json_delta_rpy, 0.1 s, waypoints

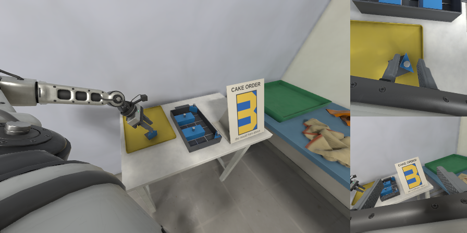R 329 -321 432, 80 60 -7, 60 -80 2, 110. L 376 378 95, 38 -38 -84, -71 -70 0, 36. Head 34 42. Camera 109 47 524, 62 42 -67, 56 -83 0

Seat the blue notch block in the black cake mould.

{"right": {"position": {"x": 0.3, "y": 0.2, "z": 0.0}, "rotation": {"roll": 0.0, "pitch": 0.0, "yaw": -0.4}}, "left": {"position": {"x": -0.1, "y": 0.1, "z": -24.0}, "rotation": {"roll": 0.1, "pitch": 0.1, "yaw": 0.8}}, "head": {"pan": -0.2, "tilt": 0.0}}
